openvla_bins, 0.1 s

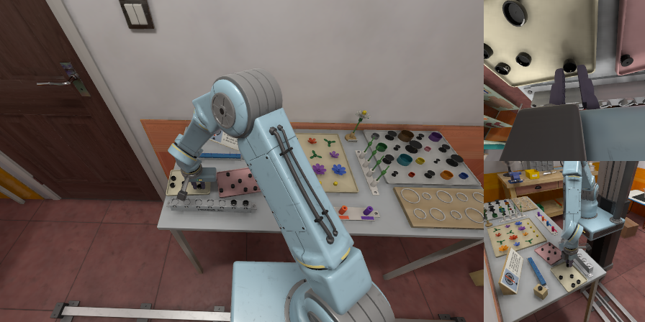R -164 90 785, 0 63 77, 100 -1 1, 18. Base. Camera 697, 0 -63 -77

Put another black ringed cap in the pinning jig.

133 126 119 128 129 129 61 128 128 128
